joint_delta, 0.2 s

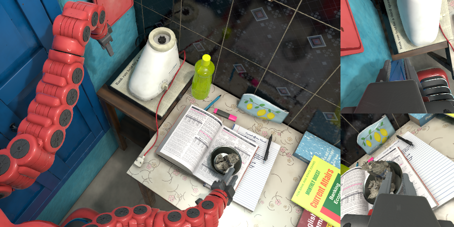R joints 58 2 -22 25 6 -26 -24, 642 -406 97, 85 -3 -53, -36 -77 -53, 21. L joints -42 33 28 6 -11 -36 -30, 717 199 324, 19 8 -98, -19 -98 -12, 27. Torso joints 684. Camera 255 -371 1250, 36 23 -90, 55 -83 1

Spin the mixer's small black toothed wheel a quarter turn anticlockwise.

R469497491533474466515500 L435480532512549524451473
